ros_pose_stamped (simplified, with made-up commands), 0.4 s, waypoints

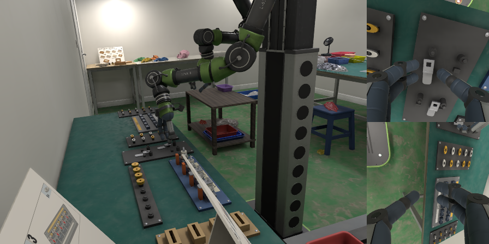R 224 -198 189, 47 7 -88, 87 12 48, 26, tips 0 -22 145, 12 21 147, -12 21 147. L 444 -6 40, 0 -4 -100, -11 99 -4, 28, tips 0 23 145, 12 -22 147, -12 -22 147. Base. Camera 707 1006 450, -30 -90 -31, -94 33 -6
right_pose: {position: {x: 0.2238, y: -0.1983, z: 0.1894}, orientation: {x: 0.637, y: 0.730, z: 0.186, w: 0.162}}
right_gripper: {position: 0.0256}
right_thumb: {thumb_x: 0.0000, thumb_y: -0.0218, thumb_z: 0.1453}
right_index: {index_x: 0.0115, index_y: 0.0207, index_z: 0.1468}
right_middle: {middle_x: -0.0115, middle_y: 0.0211, middle_z: 0.1469}
left_pose: {position: {x: 0.4436, y: -0.0061, z: 0.0399}, orientation: {x: -0.053, y: 0.998, z: -0.022, w: 0.001}}
left_gripper: {position: 0.0277}
left_thumb: {thumb_x: 0.0000, thumb_y: 0.0227, thumb_z: 0.1454}
left_index: {index_x: 0.0115, index_y: -0.0220, index_z: 0.1469}
left_middle: {middle_x: -0.0115, middle_y: -0.0222, middle_z: 0.1469}
base: {forward: 0.0000, left: 0.0000, turn_left: 0.000}

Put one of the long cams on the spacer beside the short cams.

right_gripper: {position: 0.0255}
right_index: {index_x: 0.0115, index_y: 0.0204, index_z: 0.1467}
right_middle: {middle_x: -0.0115, middle_y: 0.0208, middle_z: 0.1469}
left_pose: {position: {x: 0.4429, y: -0.0060, z: 0.0171}, orientation: {x: -0.053, y: 0.998, z: -0.021, w: 0.000}}
left_gripper: {position: 0.0278}
left_thumb: {thumb_x: 0.0000, thumb_y: 0.0228, thumb_z: 0.1453}
left_index: {index_x: 0.0115, index_y: -0.0221, index_z: 0.1468}
left_middle: {middle_x: -0.0115, middle_y: -0.0223, middle_z: 0.1468}
